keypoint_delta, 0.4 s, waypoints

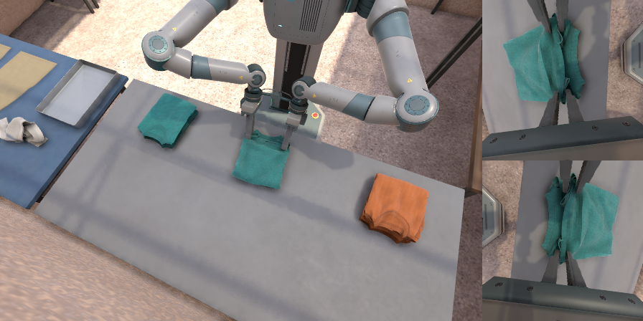R -20 944 541, -11 89 -44, -32 -45 -83, 17. L 129 943 485, -20 89 -41, 28 45 85, 17. Base. Camera 979, -5 91 40, 100 6 0

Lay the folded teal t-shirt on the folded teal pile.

R502498505500501503500502503 L502499506502500502501500502 B500500500
